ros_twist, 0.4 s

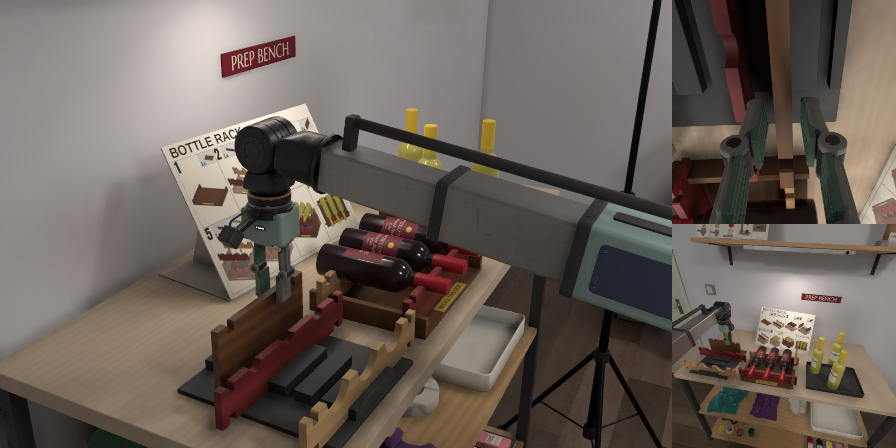R 805 -34 120, 0 0 -100, 100 -3 0, 24. Camera 244 817 642, 43 -82 -38, -88 -47 0

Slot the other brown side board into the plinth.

twist: {linear: {x: 0.000, y: 0.000, z: -0.019}, angular: {x: 0.00, y: 0.00, z: 0.00}}
gripper: {position: 0.024}
